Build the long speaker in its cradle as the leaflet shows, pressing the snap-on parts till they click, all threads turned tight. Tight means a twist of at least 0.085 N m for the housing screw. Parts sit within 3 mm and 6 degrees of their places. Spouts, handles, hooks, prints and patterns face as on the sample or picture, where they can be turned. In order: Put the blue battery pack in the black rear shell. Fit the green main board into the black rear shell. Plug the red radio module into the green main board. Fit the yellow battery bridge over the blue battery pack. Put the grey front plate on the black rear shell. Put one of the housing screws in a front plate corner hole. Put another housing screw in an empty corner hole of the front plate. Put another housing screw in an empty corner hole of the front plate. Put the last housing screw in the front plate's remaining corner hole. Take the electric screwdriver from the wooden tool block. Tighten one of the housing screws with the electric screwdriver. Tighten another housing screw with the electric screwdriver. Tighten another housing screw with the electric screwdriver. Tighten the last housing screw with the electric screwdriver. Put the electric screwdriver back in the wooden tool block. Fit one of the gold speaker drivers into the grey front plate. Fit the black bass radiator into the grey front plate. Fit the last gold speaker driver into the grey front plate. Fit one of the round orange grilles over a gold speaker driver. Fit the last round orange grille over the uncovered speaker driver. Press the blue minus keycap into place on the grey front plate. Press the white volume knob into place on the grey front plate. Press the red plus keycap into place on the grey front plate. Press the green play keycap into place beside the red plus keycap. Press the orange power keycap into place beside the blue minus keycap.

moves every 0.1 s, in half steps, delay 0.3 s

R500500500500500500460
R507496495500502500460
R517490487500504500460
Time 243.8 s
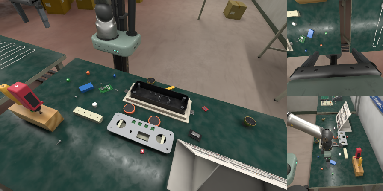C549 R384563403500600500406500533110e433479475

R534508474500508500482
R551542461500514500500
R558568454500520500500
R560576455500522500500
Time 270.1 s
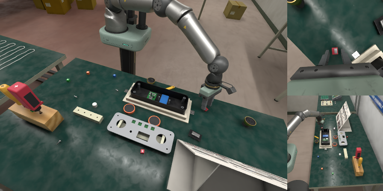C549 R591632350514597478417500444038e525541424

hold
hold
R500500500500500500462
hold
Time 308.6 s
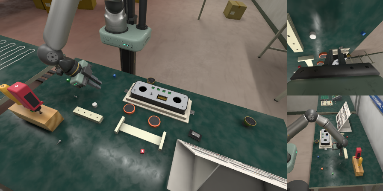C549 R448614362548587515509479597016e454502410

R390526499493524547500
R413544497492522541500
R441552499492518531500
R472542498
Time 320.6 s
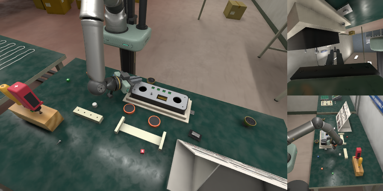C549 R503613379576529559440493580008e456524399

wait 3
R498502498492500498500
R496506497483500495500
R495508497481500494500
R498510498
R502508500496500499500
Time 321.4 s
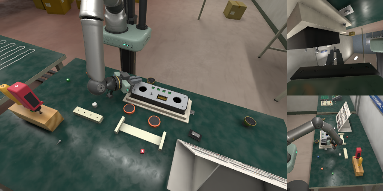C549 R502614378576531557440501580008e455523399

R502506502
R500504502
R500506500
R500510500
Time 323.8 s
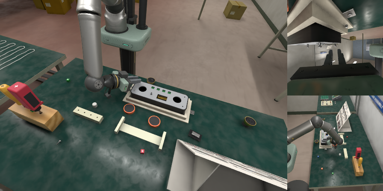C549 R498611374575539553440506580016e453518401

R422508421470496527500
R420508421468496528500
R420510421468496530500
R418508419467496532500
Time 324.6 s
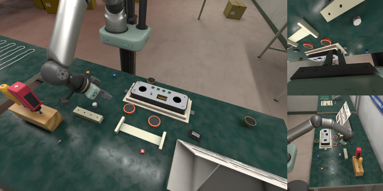C549 R464611340546584528431514571016e451518401

R418506419469492535500
R418506419471492533500
R418504419471494533500
R418508419473494531500
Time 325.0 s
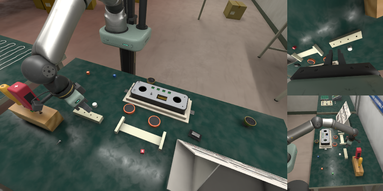C549 R446612322521597508424512563016e452522399

R422520421475494532500
R428538431476494530500
R451556450479494524500
R471562470484496517500
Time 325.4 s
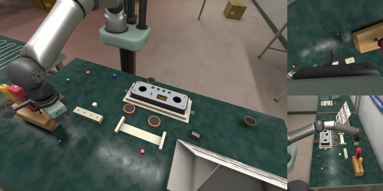C549 R426615302495599486418504557016e450534396

R488550487492498511500
R496528497
hold
hold
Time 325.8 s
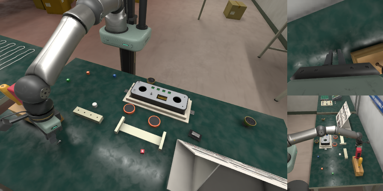C549 R421625296485596477416500555016e450543394

hold
R502502500
hold
hold
hold
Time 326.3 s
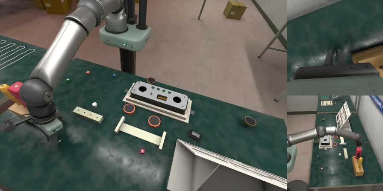C549 R421626296485596477416500555016e450544394

R506512509500498500506
R515524519500496500500
R515528517500496500500
R506528509500496500500
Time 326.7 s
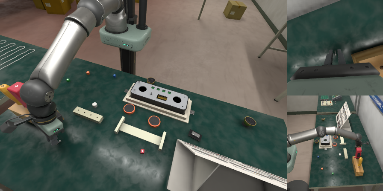C549 R421628297485596477416500554022e451543394

R501522504
R502516502
hold
hold
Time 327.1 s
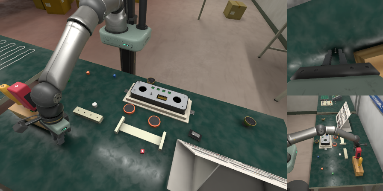C549 R423633300486596476414500552022e453542394

R500502500
hold
R500502500500500500478
hold
hold
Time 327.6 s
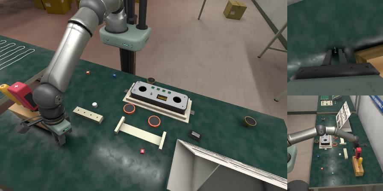C549 R423634300486596476414500552022e453542394

hold
R500498500
R502480500502502498500
R505456503507504497500
R526434511512508492500
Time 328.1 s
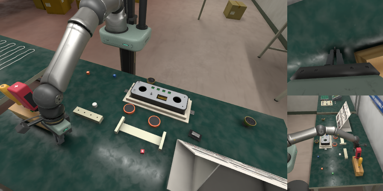C549 R423634300486596476414500552008e453542394

R551428518519510487500
R579444526523512484500
R595470533524514482500
R603486537524514480500
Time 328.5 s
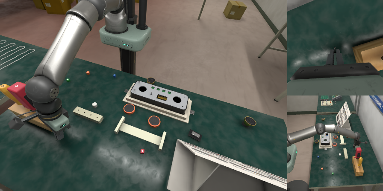C549 R431620303491599487418500557008e454537395

R605492537525514478500
R607496535527516479500
R609496536525516476500
R609496536525518474500
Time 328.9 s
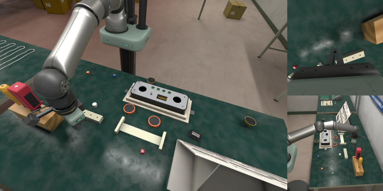C549 R451617310504600504424500565008e459537395

R607494535526518472500
R608496533524516472500
R608492533522518472500
R610492534522518470500
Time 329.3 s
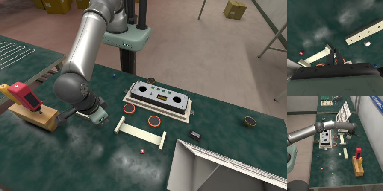C549 R475616318523595521433500574008e463542394

R608490532520518469500
R608492532520516469500e524496505
R608490530518516469500
R608490530516516471500
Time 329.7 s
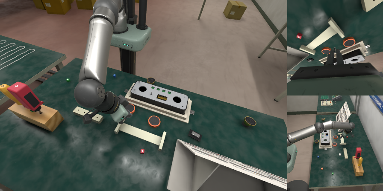C549 R498614325546583532444500583008e466543394

R606488529516516471500
R606488529514516470500
R605492527514516472500
R604490529511514474500
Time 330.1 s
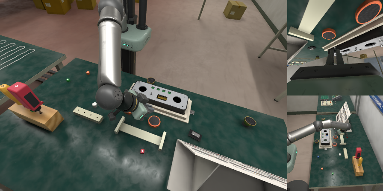C549 R522611332567566535454500589008e471540396

R603492526509514473500
R589500524507512477500
R572510518505508483500
R543518510504504491500
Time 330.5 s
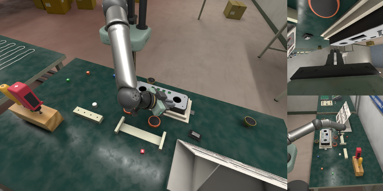C549 R545610339582547532464500593008e475539397

R516520503
R500512500
hold
hold
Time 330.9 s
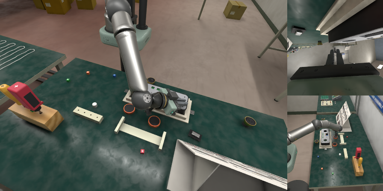C549 R556613342587539530468500595008e478543396

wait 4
R498502500498500500500
R496506501494500499500
R495508503494502499500
R498508502
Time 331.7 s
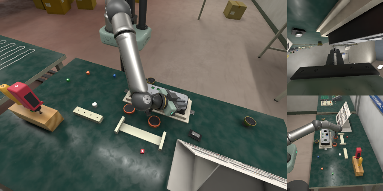C549 R555614342587540530468500595008e477543396

R500506500
R502506500
R504504501
R502506500
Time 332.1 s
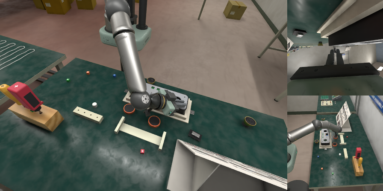C549 R555615342587540528468503595008e477542396

R500508500
R500510500
R500510500
hold
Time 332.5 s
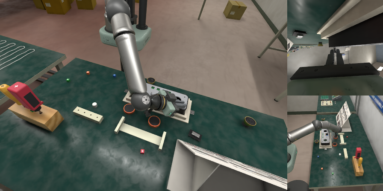C549 R555616342587540528468503595008e477543396

hold
R500502500500500500510
R500502500500500500508
R500500500
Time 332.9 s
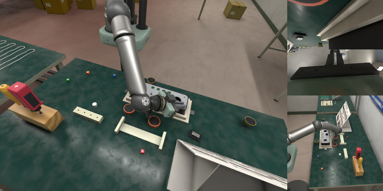C549 R555618342587540528468503595008e477544396

R498484502494498501500
R495462503487494502500e506456509
R481448513475488505500e503426515
R467452524457480510500
